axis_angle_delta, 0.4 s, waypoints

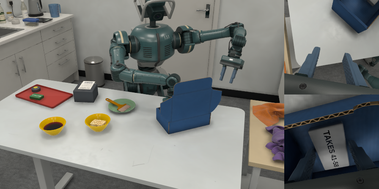R 574 -45 25, 17 2 -98, -9 100 0, 64. L 513 261 183, 26 -37 -89, -82 -58 1, 45. Base. Camera 1720 -516 811, -86 22 -46, 26 97 -2

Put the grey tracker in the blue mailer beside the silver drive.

right position: -0.9 -0.7 6.1; rotation: -0.01 -0.06 -1.00 1.0; gripper: 7.7
left position: 0.0 0.0 0.0
base: 0.0 0.0 0.0
